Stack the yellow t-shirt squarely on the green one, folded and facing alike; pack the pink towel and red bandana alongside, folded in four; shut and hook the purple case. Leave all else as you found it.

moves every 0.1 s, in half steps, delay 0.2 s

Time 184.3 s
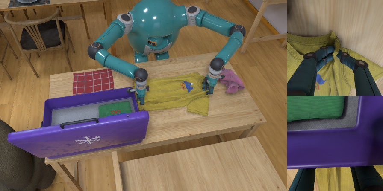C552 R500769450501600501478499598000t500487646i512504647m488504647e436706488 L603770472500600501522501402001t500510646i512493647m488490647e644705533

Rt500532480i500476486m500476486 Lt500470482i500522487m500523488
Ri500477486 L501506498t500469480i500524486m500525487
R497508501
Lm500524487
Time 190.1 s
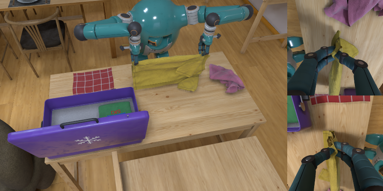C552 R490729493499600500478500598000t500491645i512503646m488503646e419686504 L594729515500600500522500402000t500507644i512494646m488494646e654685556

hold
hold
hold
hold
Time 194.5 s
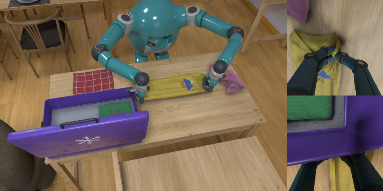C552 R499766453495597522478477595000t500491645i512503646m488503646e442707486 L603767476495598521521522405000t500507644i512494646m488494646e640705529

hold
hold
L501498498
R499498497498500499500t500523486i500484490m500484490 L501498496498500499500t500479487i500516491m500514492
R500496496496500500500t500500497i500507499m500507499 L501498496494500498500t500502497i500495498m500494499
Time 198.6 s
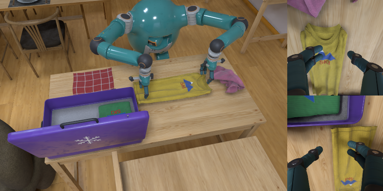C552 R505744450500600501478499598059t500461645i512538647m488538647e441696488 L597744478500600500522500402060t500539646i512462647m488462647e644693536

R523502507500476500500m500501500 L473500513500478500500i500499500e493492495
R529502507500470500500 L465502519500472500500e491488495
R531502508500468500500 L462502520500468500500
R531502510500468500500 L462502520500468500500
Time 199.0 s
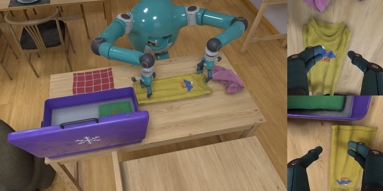C552 R508744451500600500466500594061t500460645i512538647m488538646e443696487 L593745481500600500534500406061t500540646i512462647m488461647e643692535

R532504510500468500500 L462504520502468501500
R533504508500468500500 L463502518502468501500
R533504508500468500500e524498494 L463502518500468500500
R532504510500468500500e523494496 L464504516500468500500
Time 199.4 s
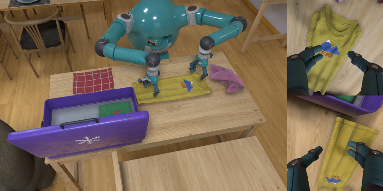C552 R515745453500600500444500583061t500460645i512538647m488539646e448697485 L584745485500600500556500417061t500540646i512461647m488461647e641691533

R534504511500468500500e526498495 L464504516500468500500
R535508509500468500500 L464506516500468500500
R535504509498468499500 L464502516499468502500
R535504509498468499500 L465504514499468502500
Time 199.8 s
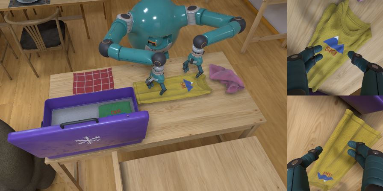C552 R522746455499600500426500567061t500460645i512538647m488539646e454696484 L577746488501600500574499433061t500540646i512461647m488461647e638690531

R538508512500466500500 L462506515502466501500
R543510512500468500500 L459508517502466501500
R547510511500468500500 L458510516500468500500
R550512515500468500500 L456512515500468500500
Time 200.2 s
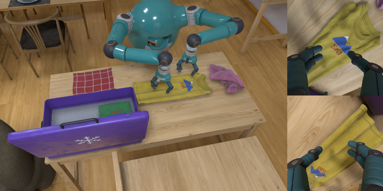C552 R530747457500600499412500547061t500460645i512538647m488539646e460698482 L568747492500600500588500453061t500540646i512461647m488461647e634689528

R550514515500468500500 L454514515500468500500
R550516515500468500500 L454516515499468502500e468492482
R548518514501468498500 L456516513499468502500
R546518513501468498500 L461516513502466501500
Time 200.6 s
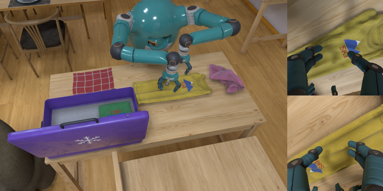C552 R541750460499600499403500524061t500460645i512538647m488539646e469699482 L559750495501600500597499475061t500540646i512461647m488461647e628689523

R541518511500468500500 L466518511502466501500
R535516509500468500500 L469518509500470500500e475492488
R523514507500472500500 L475516510500476500500e464434505
R512512502500478500500 L487512506500480500500e455382528
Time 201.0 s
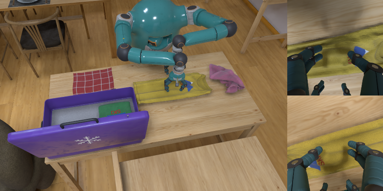C552 R550754463500600499400500501061t500460645i512538647m488539646e478701482 L551753497501600500600499499061t500540646i512461647m488461647e622688519

R507510503500482500500 L494508500499480502500e446382535
R507520503500484500500 L496520499499482502500e445416526
R508540501499488502500 L494544498499486502500e442448512
R506548500499492502500 L496554499499492502500e445470503
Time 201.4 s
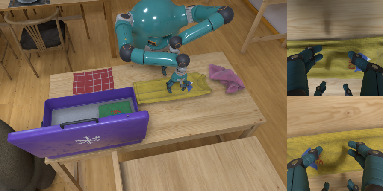C552 R553756464500600499401500484061t500460645i512538647m488539646e481703482 L548756498500600500599500515061t500540646i512461647m488461647e612669523

R504540501499494502500 L498544499499494502500e458484499
R502524501500496500500 L500526500e475490499
Le487496499
L500502500
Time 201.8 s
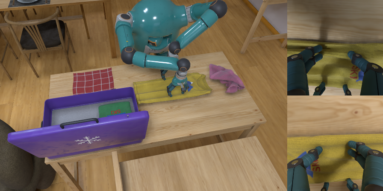C552 R555765464498600499402498478061t500460645i512538647m488539646e483707482 L547766498499600500598501522061t500540646i512461647m488461647e601661524

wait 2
R500502500 L500502500
R500506500 L500504500
R500508500 L500506500
R500508500 L500508500
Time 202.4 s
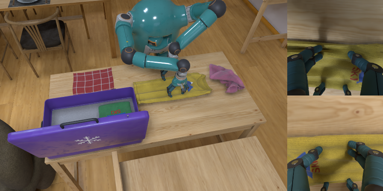C552 R555766464499600499402498478061t500460645i512538647m488539646e483708482 L547766498499600499598501522061t500540646i512461647m488461647e599661524

R500508500 L500508500
R500510500 L500508500
R500510500 L500506500
R500508500 L500506500
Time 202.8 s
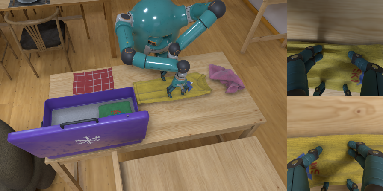C552 R555767464499600499402498478061t500460645i512538647m488539646e483709482 L547768498499600499598501522061t500540646i512461647m488461647e599661524

R500508500 L500508500
R498510499
L500506500t500501500m500499500
hold
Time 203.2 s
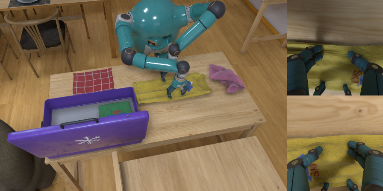C552 R555768464499600499402499478061t500460645i512539647m488539646e483709482 L547769498499600499598501522061t500540646i512461647m488462646e599662523

Ri500501500
L500506500
Lm500498501
Rt500499500 Li500499500
Lm500497501
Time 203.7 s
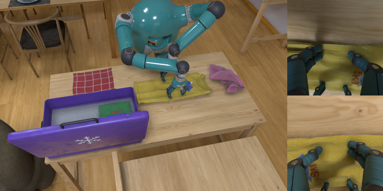C552 R555769464499600499402499478061t500460645i512539647m488539646e483710482 L547769498499600499598501522061t500540646i512461647m488462646e598662523

Rt500499501
hold
Rt500499501 Lm500496501
Rm500500501
Rt500505500i500495500m500495500 Lt500495500i500505500m500504500
R498508499500500500500 Lm500505500
Rm500495500 Lt500495500i500505500m500505500
Rt500505500i500495500m500495500 Lt500495500i500505500m500505500
Rt500505500i500495500m500495500 Lt500495500i500505500m500505500
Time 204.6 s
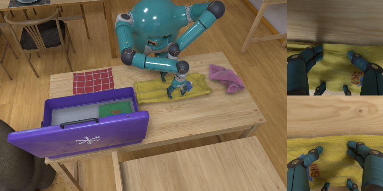C552 R555768464500600499402500478057t500462646i512537646m488537647e482710482 L547769498499600499598501522057t500538646i512464647m488463646e598662523

R500510500t500505500i500495500m500495500 L503508499t500495500i500505500m500505500
Rt500505500i500495500m500495500 Lt500495500i500505500m500505500
R498508499t500505500i500495500m500495500 L502506501t500495500i500505500
Rt500505500i500495500m500495500 Lt500495500i500505500m500501500
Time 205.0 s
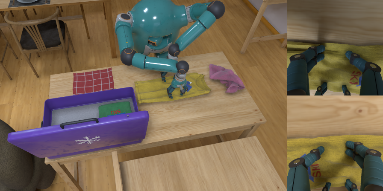C552 R555768464500600499402500478050t500465646i512533647m488533646e482710482 L547769498499600499598501521049t500534646i512469647m488466646e598662523

R498510499t500505500i500495500m500495500 Lt500495500i500505500m500499500
Rt500505500i500495500m500495500 Lt500495500i500505500
Rt500505500i500495500m500495500 Lt500494500i500505500
Rt500505500i500495500m500495500 Lt500495500i500505500
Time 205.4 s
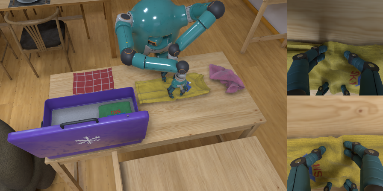C552 R555768464500600499402500478042t500469646i512528647m488528646e482710482 L547769498499600499598501521042t500530646i512474647m488467646e598662523

Rt500506500i500495500m500495500 Lt500495500i500505500
Ri500495500m500495500 L502508501t500495500i500506500
R496508499t500506500i500495500m500495500 Lt500495500i500506500
Rt500506500i500495500m500495500 Lt500495500i500506500
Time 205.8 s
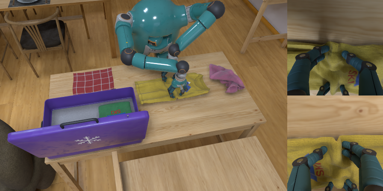C552 R555768464500600499402500478033t500473646i512523646m488523646e482710482 L547770498499600499598501522034t500524646i512479647m488467646e598662523

R498510499i500495500m500495500 Lt500495500i500507500
Rt500506500i500495500m500495500 L500506500t500495500i500506500
Rt500505500i500495500m500495500 Lt500495500i500507499
Rt500505500i500495500m500495500 Lt500495500i500507499
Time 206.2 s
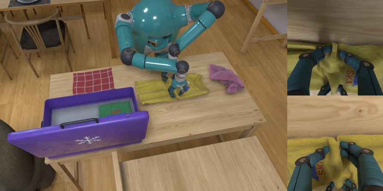C552 R555768464500600499402500478022t500479646i512518646m488519646e482710482 L547770498499600499598501521026t500519646i512485647m488467646e598662523

R498508499t500505500i500495500m500495500 Lt500495500i500507499
Rt500505500i500495500m500495500 Lt500495500i500506500
Rt500506500i500495500m500495500 L503508499t500494500i500506500
Rt500501500i500494500m500494500 Lt500494500i500507500
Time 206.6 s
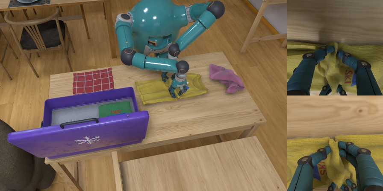C552 R555768464500600499402500478014t500483646i512513647m488514647e482710482 L547770498499600499598501522017t500514646i512491647m488467646e598662523

Rt500500499i500494499m500494499 L502506501t500496498i500505497m500502500
Ri500493499m500493499 Lt500483491i500516492m500513498
Ri500493499m500493499 Lt500473484i500524487m500523495
Ri500493499m500493499 Lt500469480i500527484m500525493
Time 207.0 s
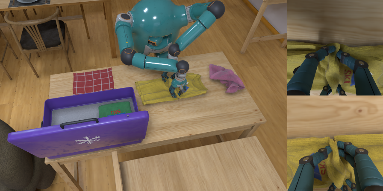C552 R555768464500600499402500478010t500484646i512510648m488512648e482710482 L547769498499600499598501522013t500511646i512494648m488468646e598662523

R500508500t500504498i500496498m500496498 L503506499t500471481
Rt500518493i500487494m500487494 Lt500471481i500528484
Rt500529485i500479488m500479488 Lm500512496
Rt500533482i500475486m500475486 Li500529484
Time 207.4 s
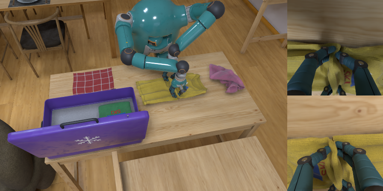C552 R554768464500600499402499478008t500482646i512507647m488508647e482709482 L547770498499600499598501522001t500507644i512494647m488483643e598662523

Rt500531482
Lt500471481
Le489496502
R501506498
R501498498 L502496501
R501486498 L502486501
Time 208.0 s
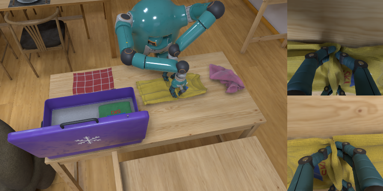C552 R555768464500600499402499478004t500485645i512506647m488507646e482710482 L547770498499600499598501522001t500507644i512494647m488483643e597662523

R501470496503500499500 L500470500501502498500t500471481
R501456496 L499456502
R501452498 L499450502
R500450500 L499450502501500498500
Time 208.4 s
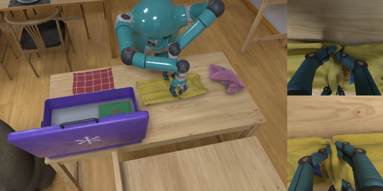C552 R555765464500600500402500478004t500485645i512506647m488507646e482708482 L547767498499600500598501521000t500506644i512494647m488484643e598660525

R500452500 L500450500
R500450500 L498450499
R500450500 L500450500
R500452500 L500452500
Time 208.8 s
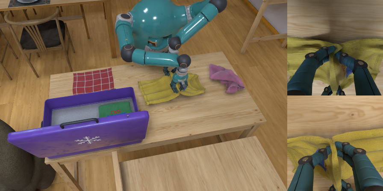C552 R555755463500600500402500478004t500485645i512506647m488507646e483703482 L547756498500600500598500521000t500506644i512494647m488484643e600655529

R500452500 L500452500
R501450498 L500450500e517492513
R500450500 L500450500e523500507
R502452501 L500452500e519500507
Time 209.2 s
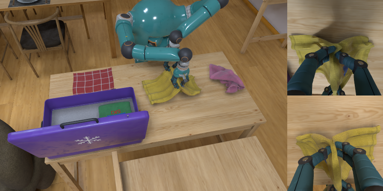C552 R555744463500600500402500478004t500485645i512506646m488507646e484697483 L547745498500600500598500521000t500506644i512494647m488484643e603652533

R500452500 L500452500e514500508
R500452500 L499450502e516502504
R500450500e506464511 L499452502e513500505
R503450499e508456514 L500452500e511500504
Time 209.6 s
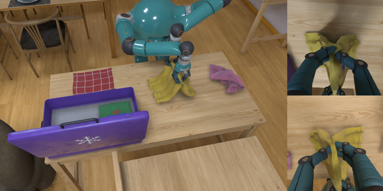C552 R555734463500600500402500478004t500485645i512506646m488507646e485692484 L547734498500600500598500521000t500506644i512494647m488484643e607652535

R500452500e508460514 L500452500e510504502
R500452500e510462514 L500450500e507500503
R500452500e509462516 L499452502e506500502
R500450500e511464517 L499452502e504504500
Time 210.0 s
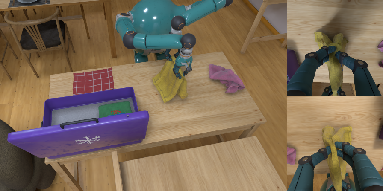C552 R555723463500600500402500478004t500485645i512506646m488507646e487684487 L547724498500600500598500521000t500506644i512494647m488484643e610652536

R500460500e510472514 L500462500
R501470498e508480512 L501470498
R500484500e503486508 L498484499
R500496500
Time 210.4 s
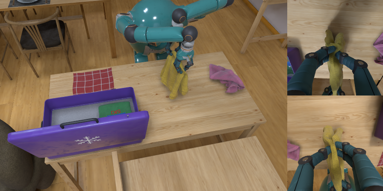C552 R555713463500600500402500478004t500485645i512506646m488507646e489676490 L547714499500600500598500521000t500506644i512494647m488484643e611652536

hold
L500500500
hold
hold
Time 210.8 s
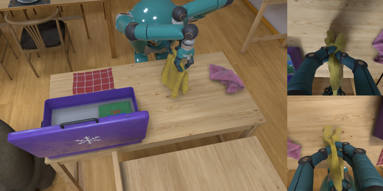C552 R555711463500600500402500478004t500485645i512506646m488507646e490675491 L547712498500600500598499521000t500506644i512494647m488484643e610652537

hold
hold
hold
hold
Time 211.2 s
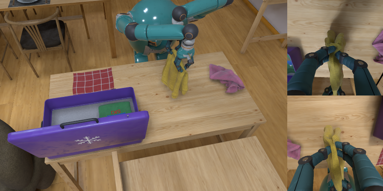C552 R555711463500600500402500478004t500485645i512506646m488507646e490675491 L547712498501600500598499521000t500506644i512494647m488484643e610651537

hold
hold
hold
hold
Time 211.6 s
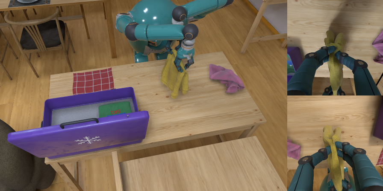C552 R555711463500600500402500478004t500485645i512506646m488507646e490675491 L547712498501600500598499521000t500506644i512494647m488484643e610651537

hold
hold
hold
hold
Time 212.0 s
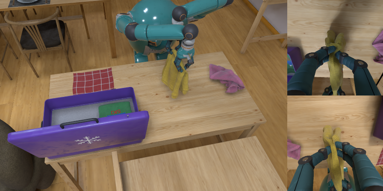C552 R555711463500600500402500478004t500485645i512506646m488507646e490675491 L547712498501600500598499521000t500506644i512494647m488484643e610652537

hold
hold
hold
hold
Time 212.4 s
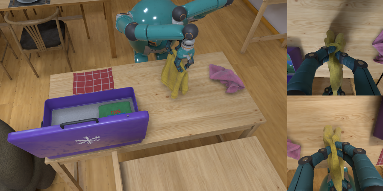C552 R555711463500600500402500478004t500485645i512506646m488507646e490675491 L547712498501600500598499521000t500506644i512494647m488484643e610652537

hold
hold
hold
R494498498501506498500 L504496501500506500500e508506497
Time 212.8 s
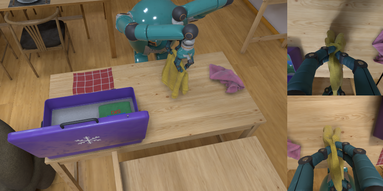C552 R555711463500600500402500478004t500485645i512506646m488507646e490675491 L547712498501600500598499521000t500506644i512494647m488484643e610652537

R490494498499512497500 L508492501500512500500e513512494
R485490499498520499500 L513490501498518499500e518516492
R484486498496524499500 L514488503496524499500e519514496
R481484499496526499500 L515486501496526499500
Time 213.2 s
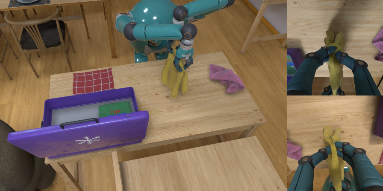C552 R553710463501600500401501484004t500485645i512506646m488507646e488674491 L548711498500600500599500515000t500506644i512494647m488484643e612653536

R479484498496528499500 L515484501496526499500e515512499
R481484499496528499500 L515484499496526499500e517518494
R480484501496528499500 L516484498496526499500t500471481e515514495
R482484502498526499500 L516484498496526499500
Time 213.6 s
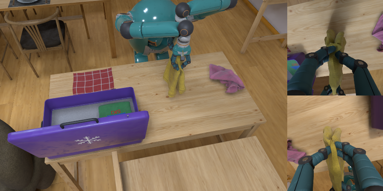C552 R549707463501600497400501504004t500485645i512506646m488507646e483672491 L551708499501600497600499496000t500506644i512494647m488484643e615655536

R482484502498526499500 L513484499497526497500
R483484504496526499500 L513484499497526497500m500512496
R483482504495528496500 L512482496496526499500
R483482504495528496500 L513482494495526496500
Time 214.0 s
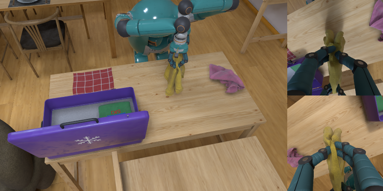C552 R545704463501600494403503523004t500485645i512505646m488507646e479670492 L554705498502600494597497476000t500506644i512494647m488484643e618657535

R483482506495526496500 L513482494494526493500i500530483
R483482506493526495500 L513482494491526495500
R483482506493526495500 L513482494491526495500
R484482509493526495500 L513482494494526493500m500511495
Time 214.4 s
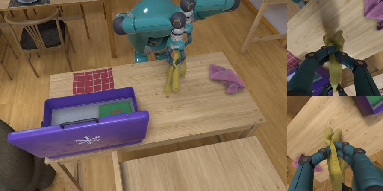C552 R542700464503599490409507542003t500485645i512505646m488507646e474667493 L557701497503599490591493458000t500506644i512494647m488485643e620658536

R484482509493526495500 L512480492494526493500
R484482509493526495500 L512482490493524495500
R485480511494526493500 L512482492493524495500
R487482512494526493500 L511482489493526495500
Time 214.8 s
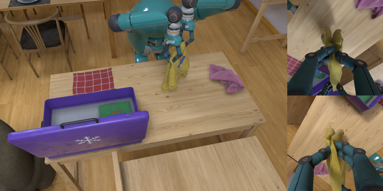C552 R538696466504599484419513558003t500485645i512505646m488507646e469664494 L560697495505599484580487442000t500506644i512494647m488485643e621658537

R487484512493526495500 L509484488492526493500
R489486513494526493500 L509486488492526493500
R491486514493526491500 L506486489493524491500
R491486514493524491500 L506488489493524491500
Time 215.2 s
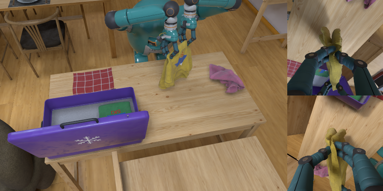C552 R535692468505597478433520571003t500485645i512505646m488507646e465662497 L562693493505597478567480429000t500505644i512494647m488485643e622658538

R491486514493524491500 L505488487491524490500
R491488514493524491500 L507488488492524488500
R491488514493524491500 L505488487494524489500
R491488514493524491500 L505488487493524491500
